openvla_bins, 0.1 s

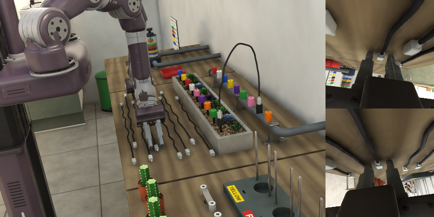R -22 112 1254, 21 90 -38, 98 -17 13, 25. L -110 -61 1709, -4 40 92, -98 18 -13, 25. Base. Camera 589, -12 -92 -37

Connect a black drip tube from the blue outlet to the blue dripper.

128 128 128 128 128 128 0 128 128 128 128 128 128 0 128 128 128
